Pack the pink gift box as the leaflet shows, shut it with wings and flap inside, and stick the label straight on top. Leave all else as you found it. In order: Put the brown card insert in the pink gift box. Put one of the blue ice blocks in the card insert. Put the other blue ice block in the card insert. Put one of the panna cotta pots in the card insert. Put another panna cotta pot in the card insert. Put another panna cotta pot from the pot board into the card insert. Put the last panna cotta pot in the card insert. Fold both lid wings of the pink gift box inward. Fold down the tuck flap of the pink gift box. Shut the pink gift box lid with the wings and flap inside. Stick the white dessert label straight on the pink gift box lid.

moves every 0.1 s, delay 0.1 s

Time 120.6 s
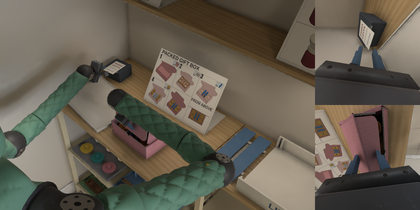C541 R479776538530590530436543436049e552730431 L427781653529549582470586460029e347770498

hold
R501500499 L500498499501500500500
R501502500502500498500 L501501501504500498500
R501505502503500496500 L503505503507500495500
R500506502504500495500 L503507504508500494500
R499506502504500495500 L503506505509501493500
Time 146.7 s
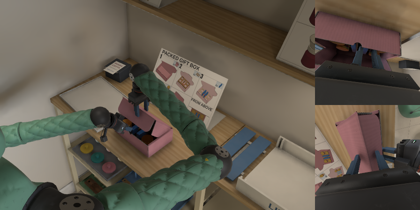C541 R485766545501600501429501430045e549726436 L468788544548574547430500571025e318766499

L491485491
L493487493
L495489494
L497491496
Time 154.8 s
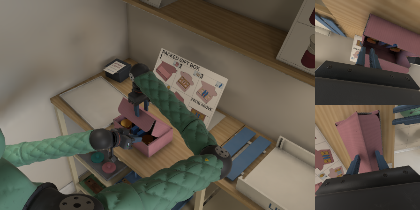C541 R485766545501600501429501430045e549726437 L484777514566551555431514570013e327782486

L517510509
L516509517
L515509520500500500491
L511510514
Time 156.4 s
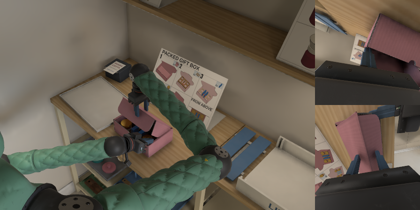C541 R485765545501600501429501430045e549726437 L497787522569544558431517570000e336787482

L499503497
L497492494
L490483485
L480477478e486495504
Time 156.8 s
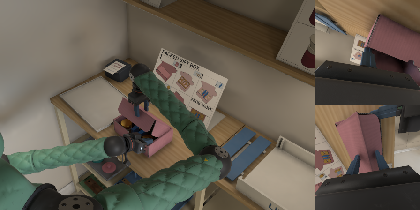C541 R485766545501600501429501430045e549727437 L496786521569545557431517570000e335787482

L467482487501501502500e474491506
L460487503504500504500e466486510
L458493521505500505500e463481513
L461497533506500505500e465479515
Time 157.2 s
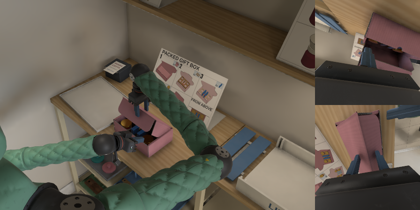C541 R485766545501600501429501430045e549726437 L487779516568546557431514571000e325784484

L462500538506500506500e466478514
L462499538506500506500e466477513
L462498537506500506500e468476512
L462499536506500506500e470477510
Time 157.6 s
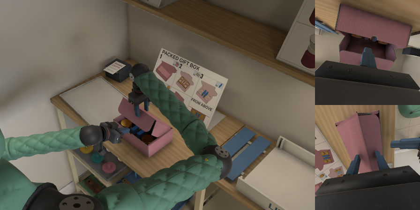C541 R485766545501600501429501430045e549726437 L468779533564546562430501571000e309774489

L463498536506500506500e472477508
L464498537506500506500e474478507
L477502535505500505500e487483508
L491505533504500504510
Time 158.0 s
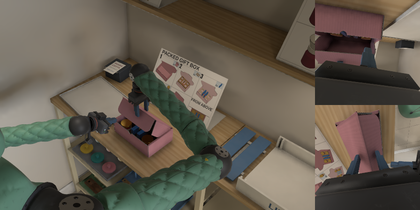C541 R485766545501600501429501430045e549726437 L454778547560546565430489571000e295764492

L507506527502500502507
L517508520
L516510511
L509512505500500500495
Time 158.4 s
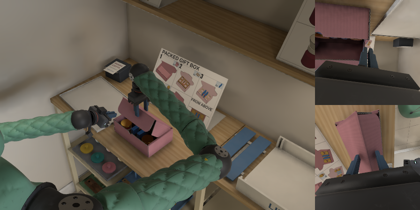C541 R485766545501600501429501430045e549726437 L453782561558546567431483571004e298762495

L503511501
L501508500
L501506499
L501508499
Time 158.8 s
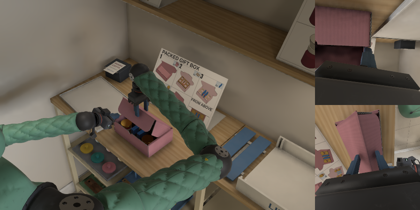C541 R485766545501600501429501430045e549726437 L455786563558546567431483571000e301765495

L501508500
hold
hold
hold
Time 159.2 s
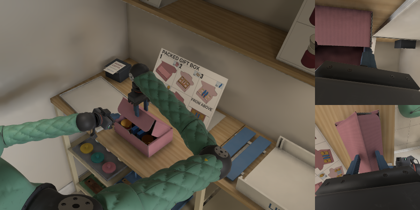C541 R485765544501600501429501430045e549726437 L456786563559544568431483571000e301765494

hold
hold
L500510499
L500513500e506500502
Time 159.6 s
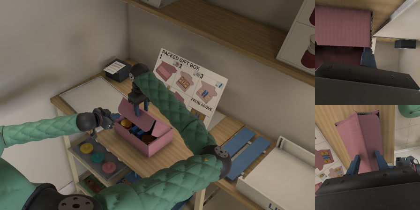C541 R485766545501600501429501430045e549726437 L456786564559544568431483571000e301766494

Le505499503
hold
hold
hold
L498502498
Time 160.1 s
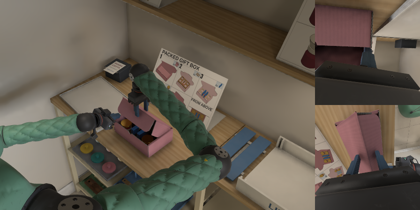C541 R485766545501600501429501430045e549726437 L456786564559543568431483571000e301765494

L495492496
L487484494
L479478491
R499497498501500500500 L473480491499499500500
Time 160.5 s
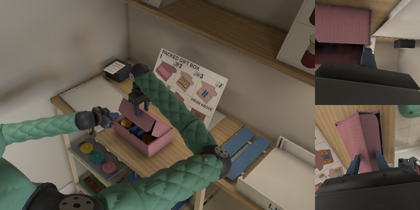C541 R485766545501600500429501430046e549726437 L454784563558546567431484571000e299763495

L474483495498497498500e481490499
R499501498503500498500 L481489509496494495500
R500504498505500495500 L488493524493490493500
R500506498505500494500 L494496531490488491500
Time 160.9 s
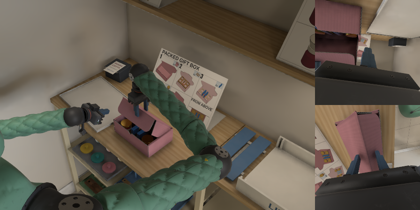C541 R485766545502600502429503430045e550727436 L443777563557546569427488568000e290759494

R500506499505500495500 L495497533490488490510
R500506498506500495500 L495496534490488489507e517506502
R499505497506500494503 L495495534490487488508e519506503
R499505498506500494500 L495495534491487488500e521507503
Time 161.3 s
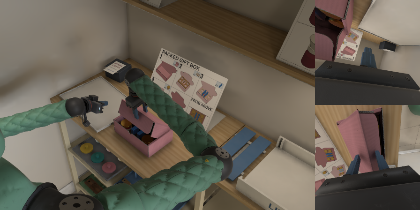C541 R484768544510599509430513430045e550727435 L440776577551549571416509554005e294762494

R499505498506500495500 L494497533491487489506
R500506498506500495500 L494496534491487488500
R499506498506500494500 L494496534492487488504
R498506497506500494500 L495497534492487488500
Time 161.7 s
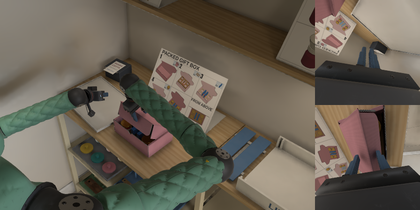C541 R483771544517597517431524432049e551727434 L438775593546550573411531534010e301765494

R498506496505500494500 L494496534493488488505e525505505
R498507496505500495500 L493496535493487487500e525504505
R498507496506500495500 L493496534493487487504
R499507496506500495500 L494497533493488487500
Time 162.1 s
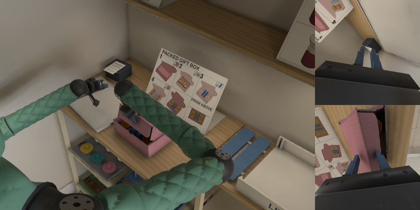C541 R482773543524594523433534434049e551728434 L435774607542551575414548516019e310768495

R499506496505500495500 L495497534494487486503
R500503498 L494497533494487486500
L494498533494488487500e532499507
L494497533495488487500e531497508
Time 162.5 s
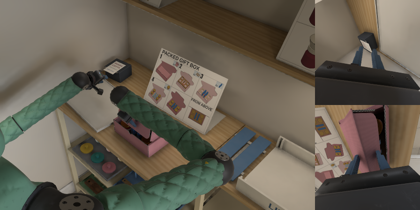C541 R482776542530590530436543436049e551729433 L432774624538551577427568491026e320770496

L494497533495487486503e533496508
L494497533495487485500
L493497533496487486500
L494499530497488487500
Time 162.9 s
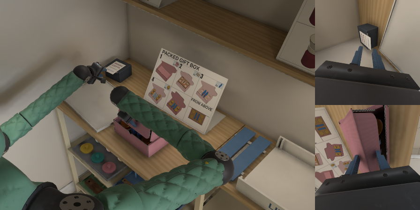C541 R482776542530590530436543436049e551730433 L430773639534550579446580473029e332769498

L495500527497489488500
L495504522498491490500
L496508515499493493500
L498509507
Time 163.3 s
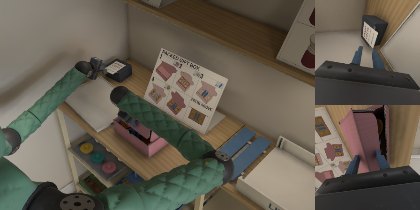C541 R482776542530591530436543436049e551730433 L427775651530549582466586461029e343768500

L499508501
L500508499
L500508499
Le507493505
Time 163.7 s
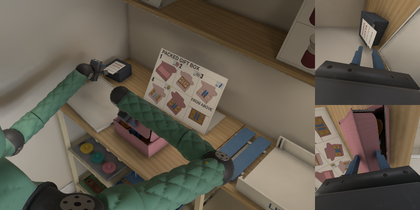C541 R482776542530590530436543436049e551730433 L427780654529548583470587460029e345768500

L500500498
hold
hold
hold
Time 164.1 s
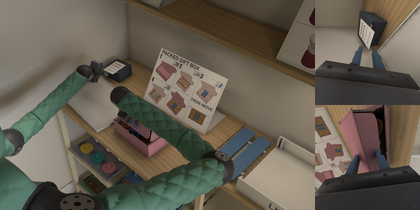C541 R482776542530590530436543436049e551730433 L427781654529548583470587460029e345768500

hold
L500497499
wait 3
R500502498502500497500 L502501500503500497500
R499504497504500496500 L503504502506500495500
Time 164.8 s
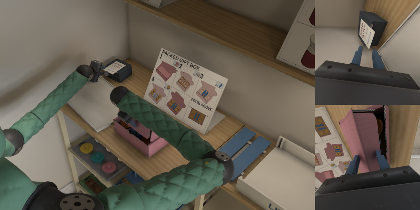C541 R482776542530590530436543436049e551730433 L427781654529548583470587460029e345768500

R499506496505500495500 L504507503508500494500
R499505497504500495500 L503507504509500493500
R499506497504500495500 L503507503510500493500
R499505497504500496505 L504505504510500493497
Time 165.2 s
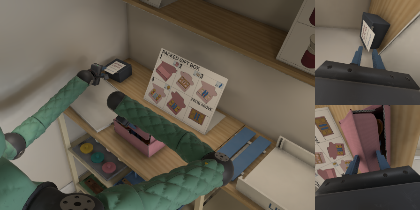C541 R481778541536586535439550439049e551731432 L428784656533536587478593470029e347772497

R498505496500500500500 L504507504509500493500
R497504496496500504511 L504506504509500493500
R497503495494500505500 L507505507508500494495
R497502495494500506500 L509503511507500495494
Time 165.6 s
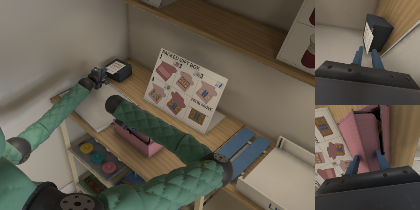C541 R480780540536586536439551440050e551732432 L430788658536520591488598483026e354775493

R497502496494500507500 L510500512505500497500
R498501497493500507500e497501503 L509500511504500498500
R498499498493500506500 L505497507
R498499497494500506500 L501498500
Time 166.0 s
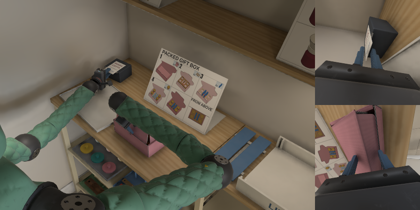C541 R479782539528592528435539435060e550733432 L434789664537511592493599491020e364770496

R497500497494500507500
R497501497494500506500
R497503497494500505500
R497506497495500504500
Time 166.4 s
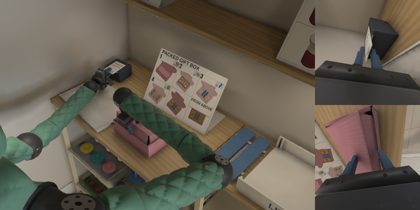C541 R479782538520596519432528432061e550733432 L435789664537510592493599491020e365770496

R498507498496500504500
R498506498497500504500
R498503498498500502500
hold
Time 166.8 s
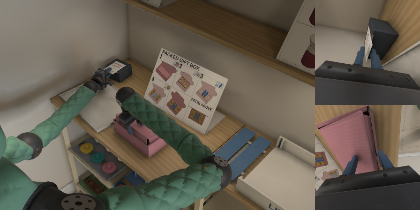C541 R478784538514598514430520431060e550735431 L435789664537510592493599491020e365769496

hold
hold
hold
R498505499498500502500 L498498499500499500490
R497510498497500504500 L498498499500499500480
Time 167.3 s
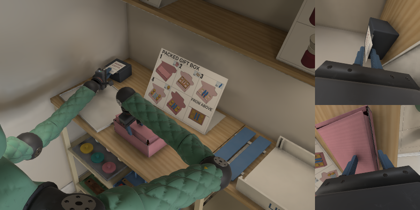C541 R478785537513598513430518431061e549735432 L435789664537510592493599491020e365769496

R498511498498500503500
R499510499
R499509499499500501500
R499511499
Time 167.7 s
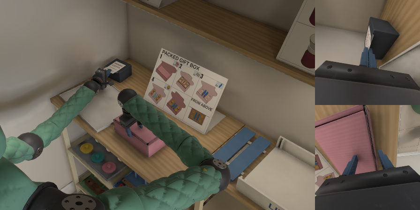C541 R477789537510599510430514431061e549737431 L435789664537510592494599491000e366769495

hold
hold
hold
hold
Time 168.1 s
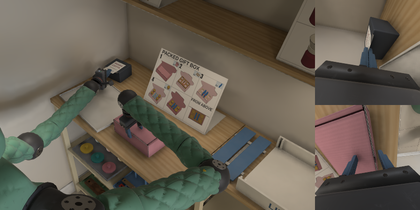C541 R477790537510599510429515431060e548738431 L435789664537510592493599491000e367769496

hold
L497498499
hold
hold
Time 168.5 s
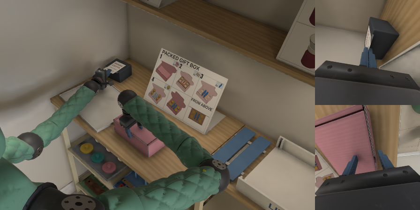C541 R477790537510599510429515431060e548738431 L435789664537510592493599491000e367769496

R499493499 L496491497
R500481500499500501495 L494484495499500500500
R503469504499500501500 L492479493
R506465509498500502484e498483513 L492475491500501500500
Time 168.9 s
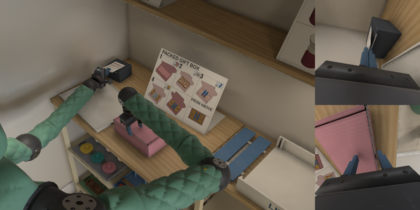C541 R477787538510599510429514431056e549737432 L434787664537511592493599490000e364771495

R515469520496500503500 L492473487e484499504
R523476531495500504486 L493472483e484502500
R526480536495499505500 L500478470e488512490
R524483533495499505486 L507486458500501500500e492521480
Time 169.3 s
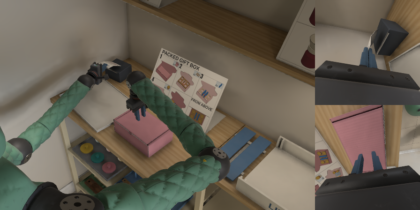C541 R485773548504600504429506430026e548729437 L431775657537512592493599490000e354775493

R518488524497500504500 L512492451500502500500e497526474
R511495514498500502489 L514494449501502500500e501525472
R505500506 L516495447501502500500
R501502501 L517496447501502500500
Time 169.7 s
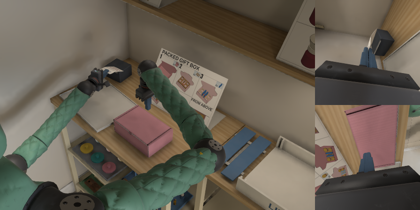C541 R492770558499600498429498429000e545725442 L436772636539512591492599490000e349787481

R500503499 L518497449500502500500
L519498450500502500500e507518473
L520498451501502499500e508516473
L520499450501502499500
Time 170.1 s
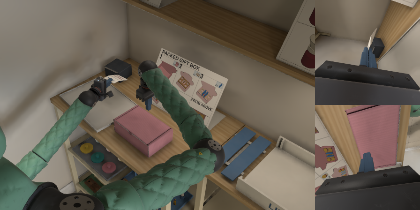C541 R492771558499600499429499429000e544725443 L444772614542512590492599490000e350798466

L520498450500502500500
L520498450
L521498450500501500500e514513471
L522499451500502500500
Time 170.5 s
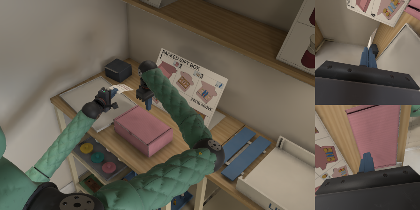C541 R492771558499600499429499429000e544725443 L452771593544512589492599490000e353805451

L523499452500502500500
L523498454501502500500
L525498452e518507470
L525497453500502499500
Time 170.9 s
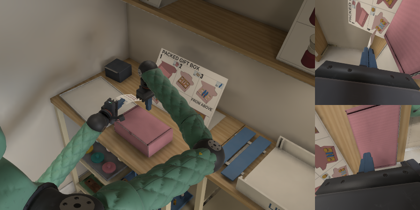C541 R493771558499600499429499429000e544725443 L461771574546512588492599491000e359811437

L527496454500502499500
L527497456500502500500e521503473
L524498462500502500500e517502478
L519501470e514501483
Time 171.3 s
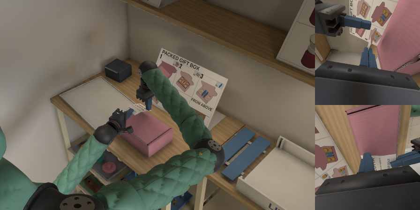C541 R493771558499600499429499429000e544725443 L475770553549512586492599491000e366813422

L512507480e510501487
L505510490500501500500e505500493
L501511496e502500497
L499508499e502499500
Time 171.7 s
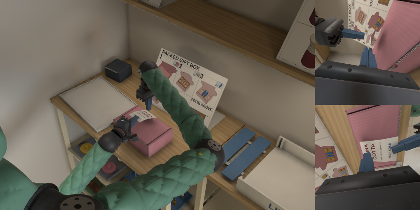C541 R493771558499600499429499429000e544725443 L479774546550512586491599491000e370814414

L499504499e502499503
Le502499505
hold
hold
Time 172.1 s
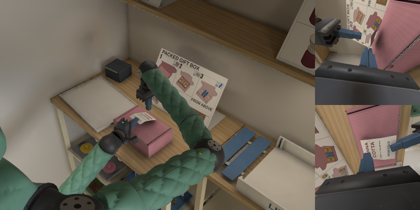C541 R493772558499600499429499429000e544725443 L479776545550512586491599491000e369814413

hold
hold
R497498499
hold
R498498500
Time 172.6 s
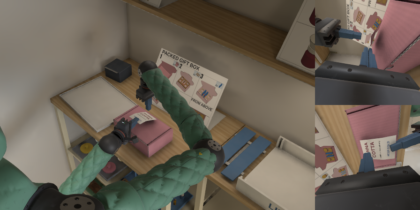C541 R492771558499600499429499429000e544725443 L479776545550512586491599491000e369814413

hold
hold
R498498499
R498500499 L499502498e500499505
R499504499 L499507495500499500500e494500507
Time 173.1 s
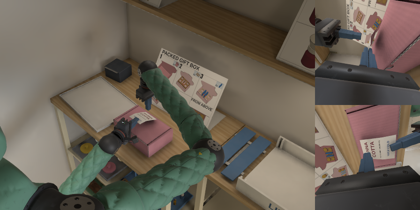C541 R492771558499600499429499429000e543725443 L480776545550512586491599491000e369814413

R499508499501501500500 L498510495e492501506
R499509499 L497511496e495501502
R499509499 L498510497e499500499
R500509499 L498510497e500500498
